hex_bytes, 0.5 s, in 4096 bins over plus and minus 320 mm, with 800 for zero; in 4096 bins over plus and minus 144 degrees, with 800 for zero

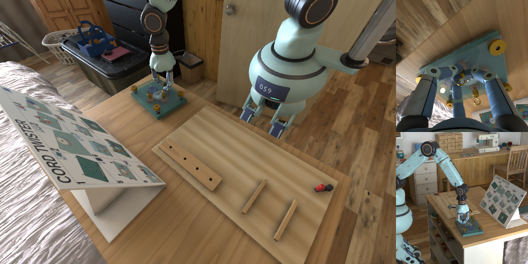R -136 453 614, 0 100 0, -24 0 -97, 7, tips 0 -7 143, -2 14 142, -8 -11 140. Base. Camera 1306, -1 78 63, 100 2 0

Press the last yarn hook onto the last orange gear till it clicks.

7FE8027C3800800800D9280074784F8BC89387273B86F877800800800
